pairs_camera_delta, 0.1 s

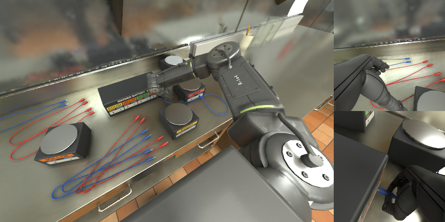R -37 -85 744, -36 40 85, 88 -17 45, 0, tips 13 30 90, 15 47 92, 5 37 53, -8 36 47, -18 35 43. L -568 72 378, 33 19 92, 77 52 -38, 81, tips 13 10 103, 18 -89 104, 3 -90 105, -11 -90 102, -24 -88 86. Base. Head -30 51. Camera 552, 0 -63 -78

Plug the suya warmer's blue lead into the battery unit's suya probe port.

R: position x=+0 y=+0 z=+1 rotation rx=-0.1 ry=+0.0 rz=+0.0 grip=+1 thumb thumb_x=+0 thumb_y=-2 thumb_z=+0 index index_x=+0 index_y=+2 index_z=+0 middle middle_x=+0 middle_y=+0 middle_z=+0 ring ring_x=+0 ring_y=+0 ring_z=+0 little little_x=+0 little_y=+0 little_z=+0 | L: position x=+0 y=+0 z=+1 | base forward=+0 left=+0 turn_left=+0.0
